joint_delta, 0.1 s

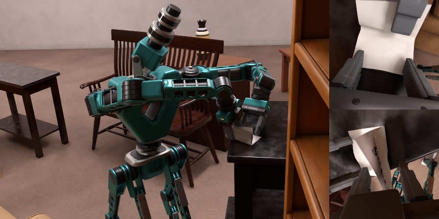R joints 115 -3 -107 62 -43 73 -142, 462 131 1081, -12 35 -93, 31 -88 -37, 50. L joints 80 74 -72 112 -63 59 -37, 448 209 1054, 27 -69 -68, -93 -36 0, 66. Torso joints 194. Camera 1497 -751 1751, -80 46 -39, 52 85 -8

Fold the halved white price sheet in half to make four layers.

R498497500495500501498500 L499499498499498502498499
